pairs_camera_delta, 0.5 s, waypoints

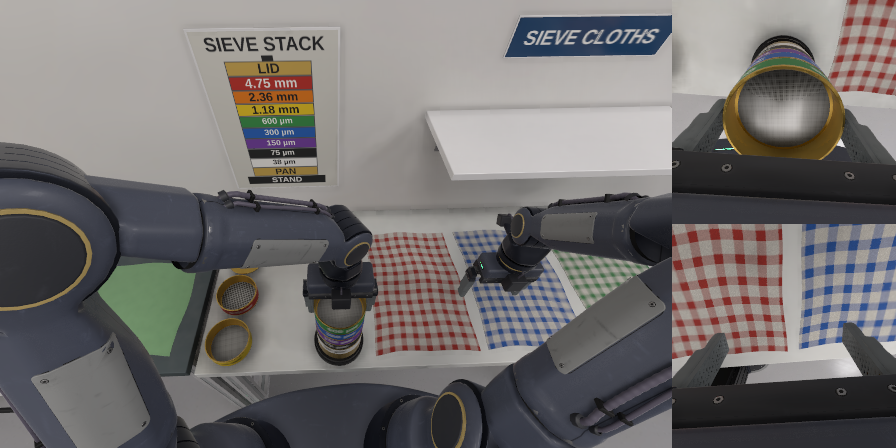R 347 149 681, 0 64 77, 100 -2 2, 110. L 8 160 593, 0 64 77, 100 -2 2, 102. Base. Head -6 50. Camera 751, 0 -64 -77

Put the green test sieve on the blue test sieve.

R: position x=+0 y=+0 z=+0 | L: position x=+0 y=+2 z=+3 rotation rx=+0.0 ry=-0.1 rz=+0.1 grip=+8
